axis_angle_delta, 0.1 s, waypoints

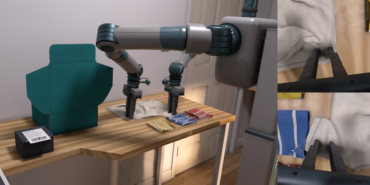R 416 -7 14, 0 0 -100, 96 -27 0, 28. L 527 237 15, 4 5 -100, -96 27 -2, 29. Base. Camera -434 1235 547, 64 -71 -27, -73 -68 6

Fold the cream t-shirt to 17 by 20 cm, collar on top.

right position: 0.0 -0.1 -0.5; rotation: -0.83 0.44 -0.35 0.5; gripper: 2.7
left position: -0.2 0.1 -0.4; rotation: 0.63 -0.76 0.16 0.8; gripper: 2.8
base: 0.0 0.0 -0.1
